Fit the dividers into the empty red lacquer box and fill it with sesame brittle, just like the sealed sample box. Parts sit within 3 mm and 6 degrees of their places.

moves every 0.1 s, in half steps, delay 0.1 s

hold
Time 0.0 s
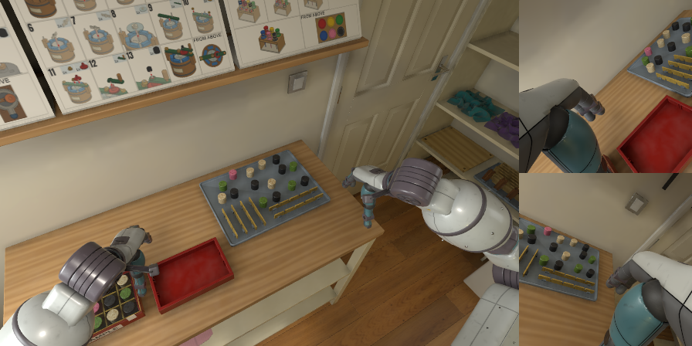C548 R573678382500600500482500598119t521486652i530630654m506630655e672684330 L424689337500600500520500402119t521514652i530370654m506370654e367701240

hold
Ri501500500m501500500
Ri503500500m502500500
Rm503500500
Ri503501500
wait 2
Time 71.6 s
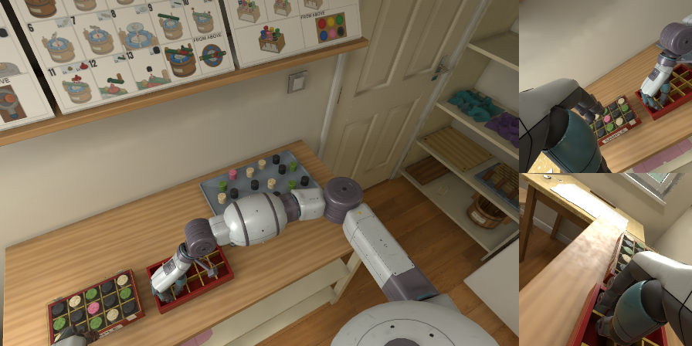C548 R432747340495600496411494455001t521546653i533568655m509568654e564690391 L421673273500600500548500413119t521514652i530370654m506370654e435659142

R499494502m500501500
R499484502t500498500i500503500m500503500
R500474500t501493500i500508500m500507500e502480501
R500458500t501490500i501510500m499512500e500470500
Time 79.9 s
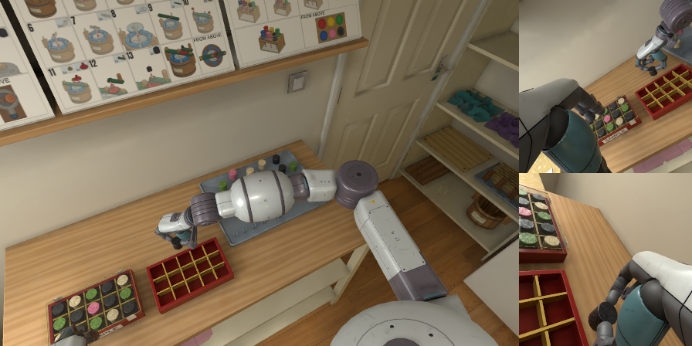C548 R429736378497600502405497530015t524533633i526582635m508555581e569673392 L421673273500600500548500413119t521514652i530370654m506370654e435659142

R445504417
R453506432
R471516457
R486520481
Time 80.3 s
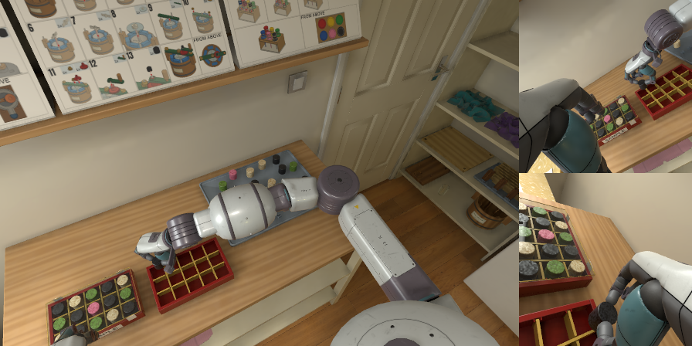C548 R418736361497600502405497530015t524533633i526582635m508555581e555672386 L421673273500600500548500413119t521514652i530370654m506370654e435659142

R497514497
R501504498499498502500
hold
R500500500
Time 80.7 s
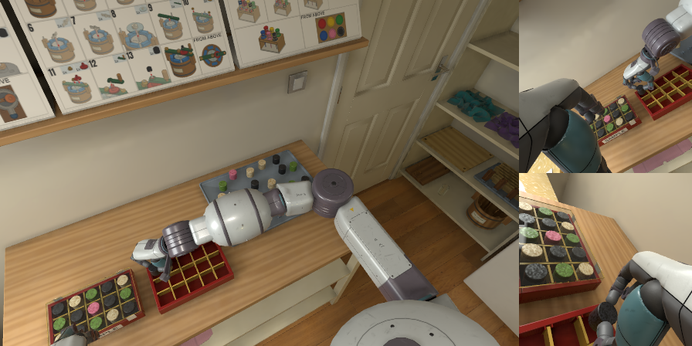C548 R416739359497600502405496530015t524533633i526582635m508555581e552674385 L421673273500600500548500413119t521514652i530370654m506370654e435659142

hold
hold
R500508504
R502518505
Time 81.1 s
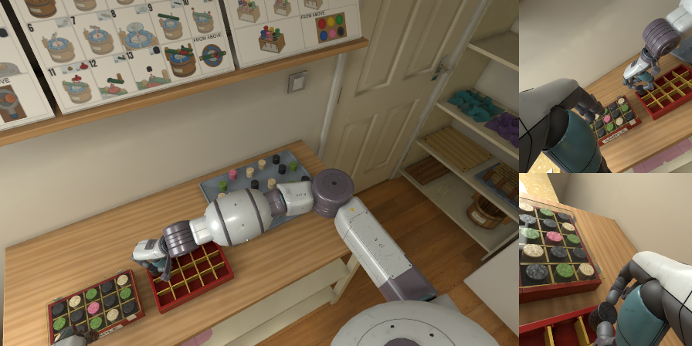C548 R416739359496600502404496529015t524533633i526582635m508555581e552674385 L421673273500600500548500413119t521514652i530370654m506370654e435659142

R502532505e499512502
R501538503e497516501
R502534501e496516500
R500520500e500508500
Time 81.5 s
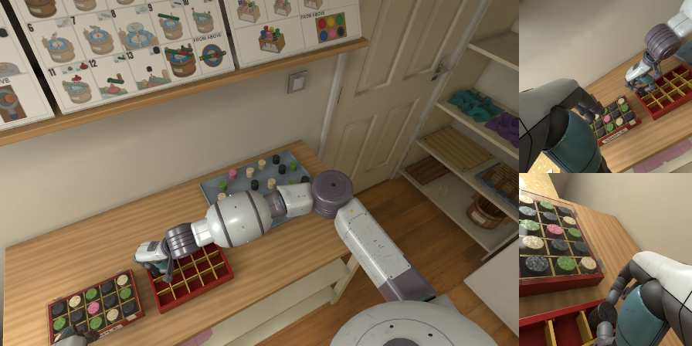C548 R416745359496600502404496529015t524533633i526582635m508555581e553677385 L421673273500600500548500413119t521514652i530370654m506370654e434660142

R500510500e498504499
R500502500
hold
hold
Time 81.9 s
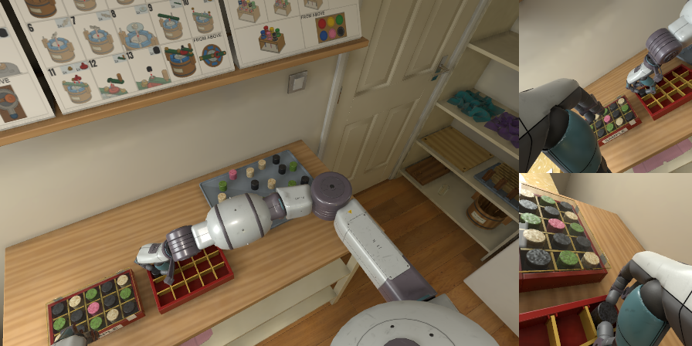C548 R416748359496600502404496529015t524533633i526582635m508555581e552678385 L421673273500600500548500413119t521514652i530370654m506370654e435659142

Rt500501500i500496499
Rt500501500i500499500
Rt500499500i500501500
hold
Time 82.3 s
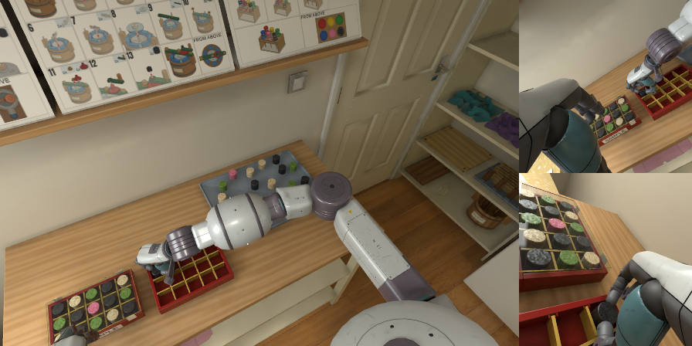C548 R416747359496600502404496529015t524533633i526583636m508555581e552678385 L421673273500600500548500413119t521514652i530370654m506370654e435659142

Rt500498500
Rt500498500i500501499
R500494500t500496501i500503500
R500486500t500492501i499508499m500499504
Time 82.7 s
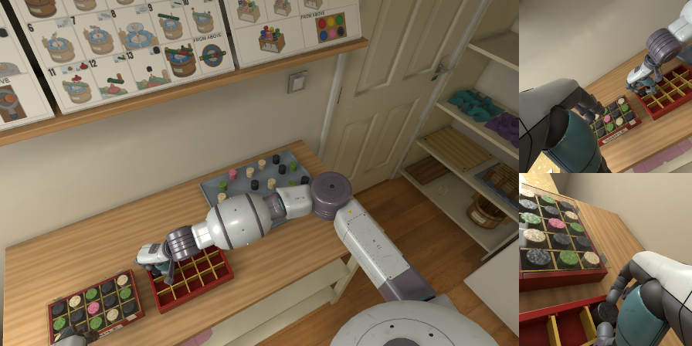C548 R416748360496600502404496529018t524532632i526584636m508555581e552678385 L421673273500600500548500413119t521514652i530370654m506370654e435659142

R502474501i499507500m500500507
R507466505t500496500m500499509
R530462526m500500507
R557468549t500501500m500500505e565476526
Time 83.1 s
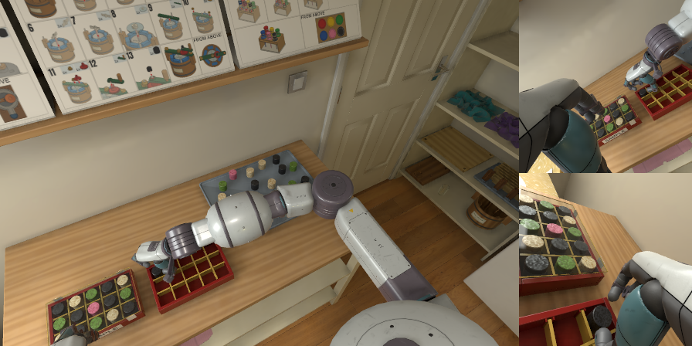C548 R416743360496600502404496529028t524524633i525592635m508554587e553676386 L421673273500600500548500413119t521514652i530370654m506370654e435659142

R580480568e588480534
R589490576
R593502578m500500501
R591500577e597502527
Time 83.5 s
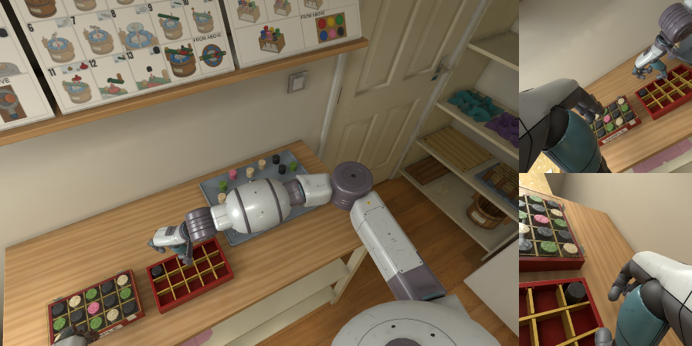C548 R431738372496600502404495529028t524525633i525592635m508554592e569673392 L421673273500600500548500413119t521514652i530370654m506370654e435659142

R591500577e600494522
R591498577
R591498577501502498500
R592502575e596504509
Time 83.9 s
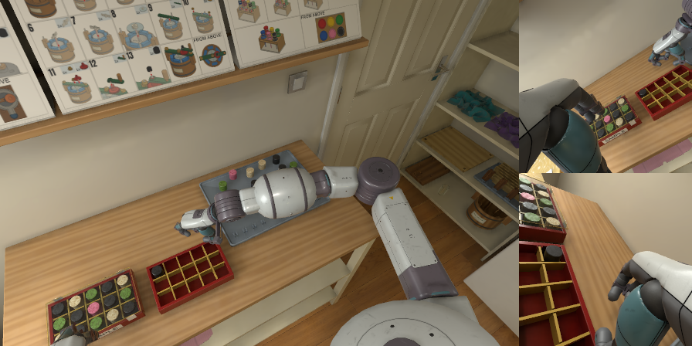C548 R450738387496600502404495529028t524525633i525592635m508554593e590673397 L421673273500600500548500413119t521514652i530370654m506370654e435659142

R590500579e592502505
R590500579e593504501
R591500577e590510498
R591500577e587508495
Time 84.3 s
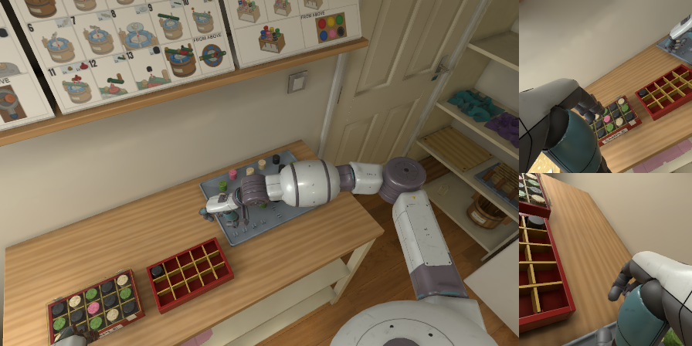C548 R468738403496600502405496530028t524525633i525592635m508554593e610675398 L421673273500600500548500413119t521514652i530370654m506370654e435660142

R591500577e582510492
R591500577e576508490
R591500577e575510487
R589502576e572510486
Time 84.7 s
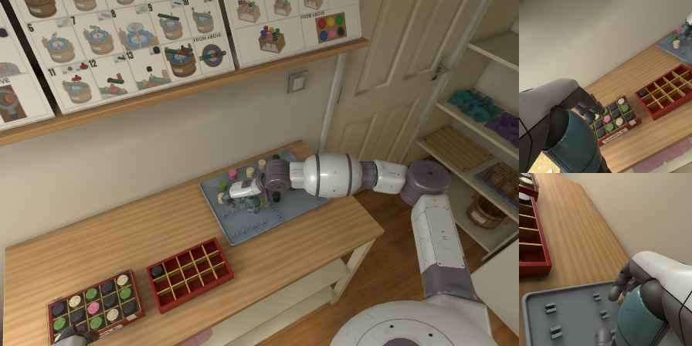C548 R487738418497600502405496530028t524525633i525592635m508554593e627677396 L421673273500600500548500413119t521514652i530370654m506370654e435660142

R580510568e556510487
R564518554
R536524533
R516530514
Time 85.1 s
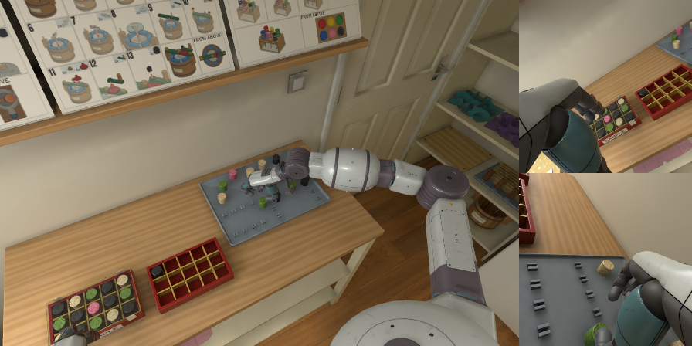C548 R504740432496600502405496530028t524525633i525592635m508554593e640679394 L421672273500600500548500413119t521514652i530370654m506370654e435659142

R503518503
hold
hold
hold
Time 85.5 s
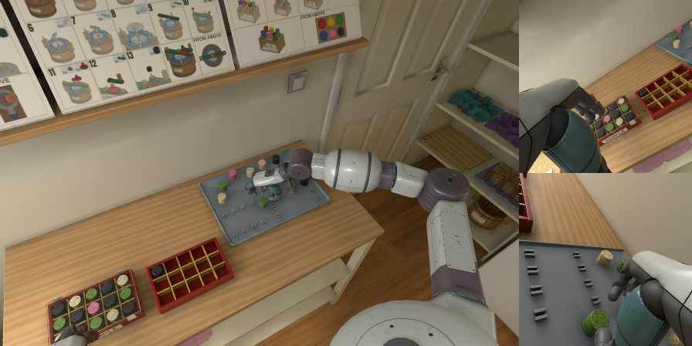C548 R506744434497600502405496530028t524525633i525592635m508554593e641681393 L421673273500600500548500413119t521514652i530370654m506370654e435659142

R501512498t500504500i500496500
R501524498t500505500i500495500
R502530501t500505500i500495500
R502524501t500503500i501495500
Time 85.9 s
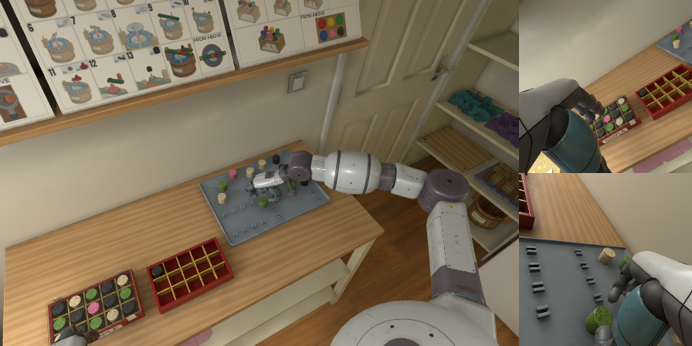C548 R506747433497600502405497530022t524529633i525588635m508554593e641682393 L421673273500600500548500413119t521514652i530370654m506370654e435659142

R500514500t500502500i501495500
Rt500502500i501495500
Rt500502500i500495500
Rt500498500i500499500
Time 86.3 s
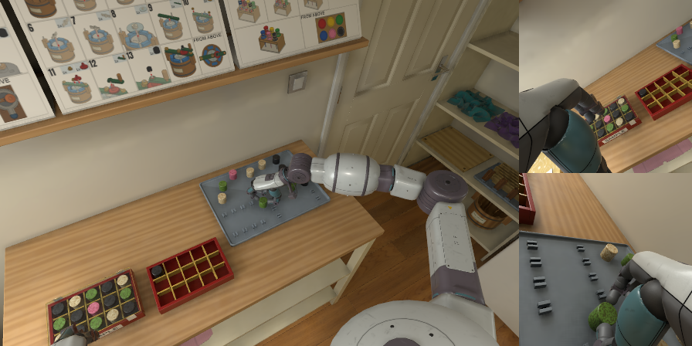C548 R506749434497600502405497530017t524531634i526583635m508554593e641684394 L421673273500600500548500413119t521514652i530370654m506370654e435659142

Rt500500499i500498499m500500498
Rt500502499m500499496
Rt500504499i500497499
Rt500504499m500500496
Ri500496499m500500496
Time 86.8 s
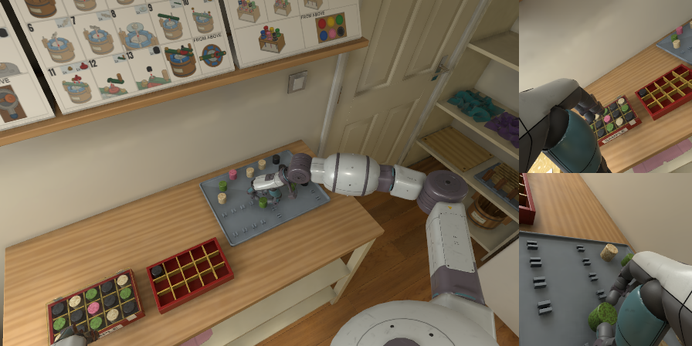C548 R506749434497600502405497530015t524532633i526582635m508553589e641684394 L421673273500600500548500413119t521514652i530370654m506370654e435659142

R500496500i501496499m500500496
R500484500m500500496
R498468499m500500496
R491442492e496470500
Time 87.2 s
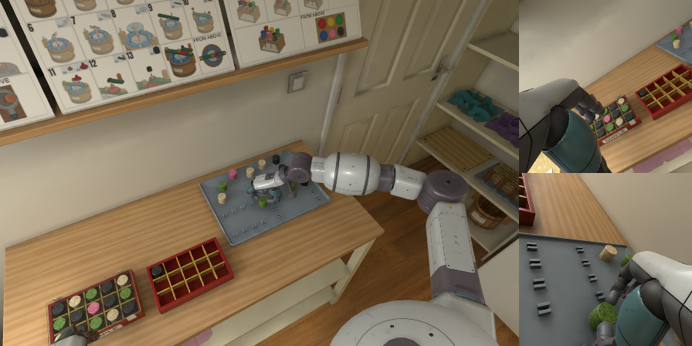C548 R506747434497600502405497530015t524533633i526582635m508554584e641684393 L421673273500600500548500413119t521514652i530370654m506370654e435659142

R479424478m500501498e488462501
R455440452e473468506
R433476429e454478510 Le500500500
R419498416e440482513
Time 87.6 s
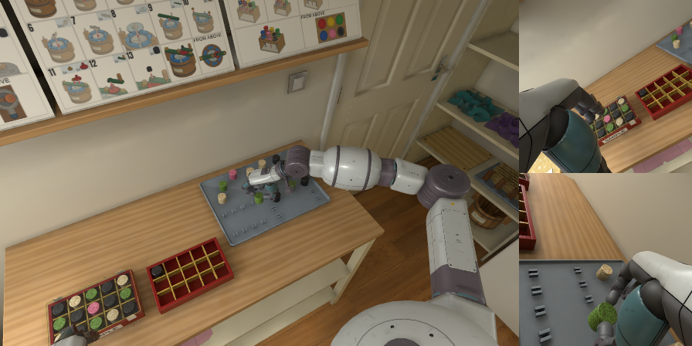C548 R500736427497600502405496530015t524533633i526582636m508554581e639678394 L421673273500600500548500413119t521514652i530370654m506370654e435660142

R416498417e433482512
R419504416e432488512
R420502417e428490510
R419498416e422488508
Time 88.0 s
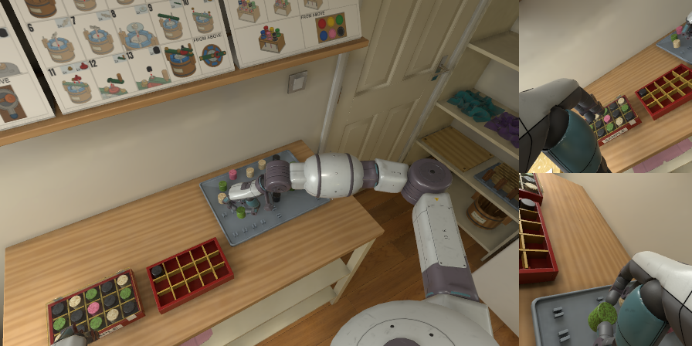C548 R483736410497600502405497530015t524533633i526582636m508555581e625674396 L421673273500600500548500413119t521514652i530370654m506370654e435659142

R419498416e417488505
R419498416e418494503
R419500416e417496501
R419502416e412492497
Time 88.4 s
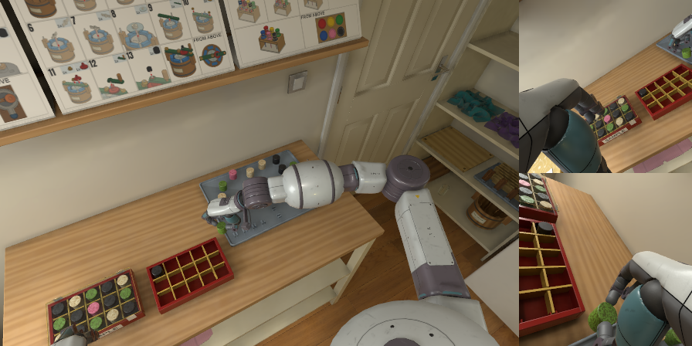C548 R466735393497600502405497530015t524533633i526582636m508555581e609672398 L421673273500600500548500413119t521514652i530370654m506370654e435659142

R419500416e409492493
R419500415e404496489
R419502415e408498486
R418496418e404492480
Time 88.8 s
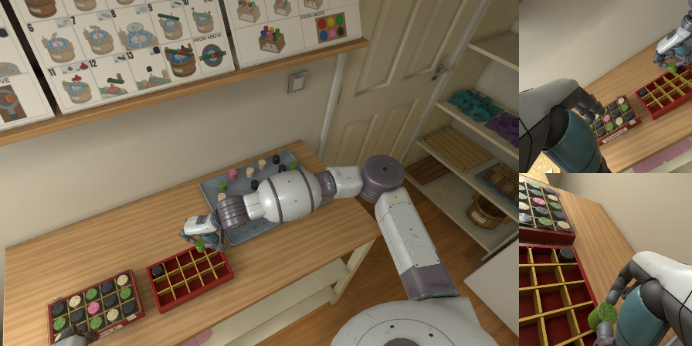C548 R447736374497600502405497530015t524533633i526582636m508555581e585671395 L421673273500600500548500413119t521514652i530370654m506370654e434659142

R420500417e406494476
R419502416e405496472
R420500419e405498467 Le503500499
R428502425e418500468
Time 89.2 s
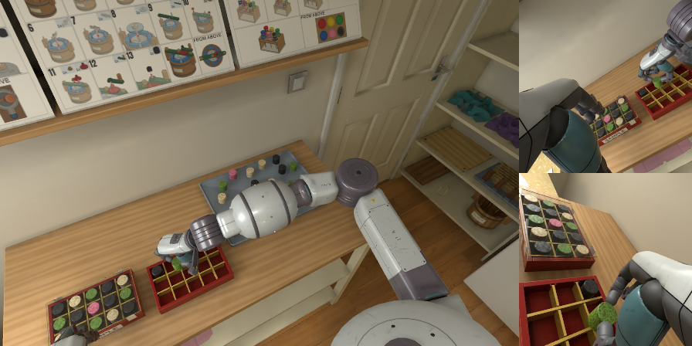C548 R432736360497600502405497530015t524533633i526582636m508555581e570670391 L421673273500600500548500413119t521514652i530370654m506370654e435659142

R442508438e431508472 Le499506502
R461510463e458506482
R484524482
R495512496
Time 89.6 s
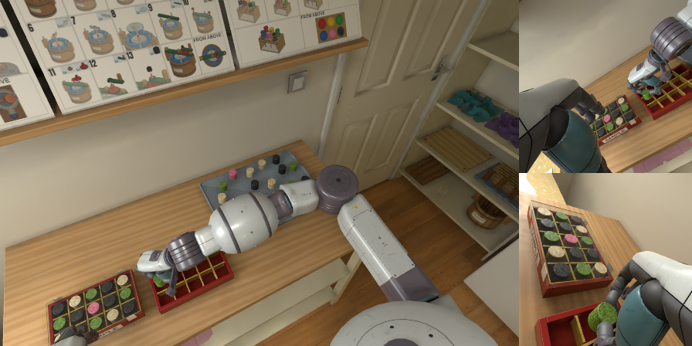C548 R422738349497600503405497530015t524533633i526582636m508555581e555671385 L421673273500600500548500413119t521514652i530370654m506370654e435659142

hold
hold
hold
R499510502
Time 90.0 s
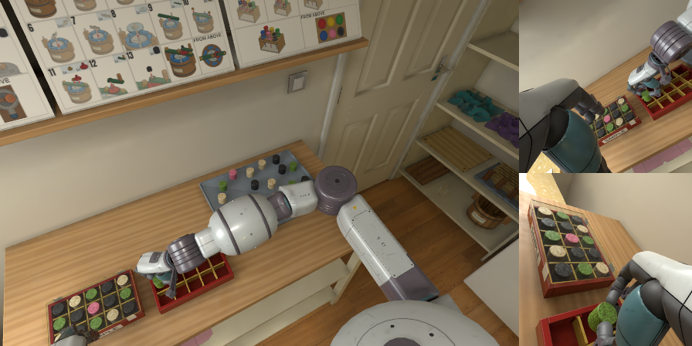C548 R422739348497600503405496530015t524533633i526582636m508555581e554672385 L421673273500600500548500413119t521514652i530370654m506370654e435659142

R500522504
R501534503
R499536502
R500530500e497514501
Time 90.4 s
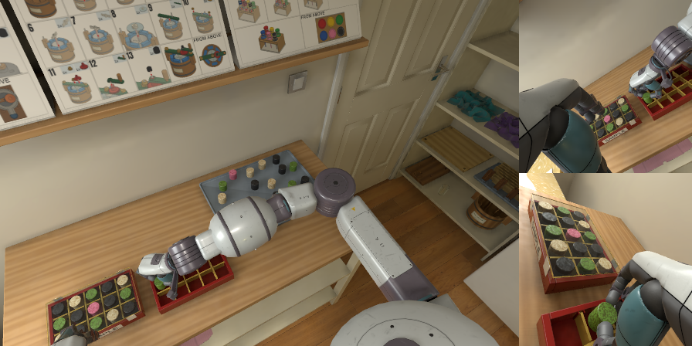C548 R422744349497600503405496530015t524533633i526582636m508555581e554674386 L421673273500600500548500413119t521514652i530370654m506370654e435659142

R500522500e498504499
Re498502499
hold
hold
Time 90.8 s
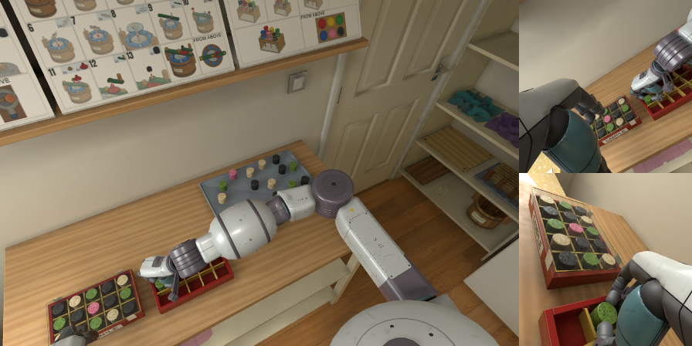C548 R421747349497600503405496530015t524533633i526582636m508555581e553676386 L421673273500600500548500413119t521514652i530370654m506370654e435659142

R500500500
R500502500t500501500m500501499
Ri500499500m500500499
Rt500499500i500501500m500499500
Rm500499501
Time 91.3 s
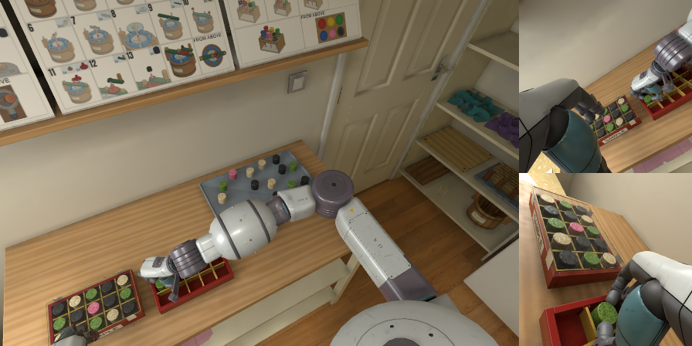C548 R422747349497600503405496530015t524533633i526582636m508555581e553676386 L421673273500600500548500413119t521514652i530370654m506370654e435659142

Rt500498500i500501500
hold
R500500500t500496501i500503500
R500494500t500491502i499508499m500500503
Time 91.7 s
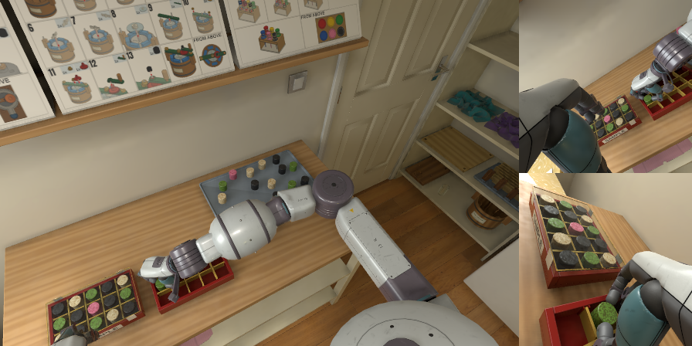C548 R422748349497600503405496530017t524532633i526584636m508554582e553676386 L421673273500600500548500413119t521514652i530370654m506370654e435659142

R500486500t500490500i498509499m500500507
R499476502i499505500m500500508
R503468508t500500499m500500507
R514462532i500499500m500500505
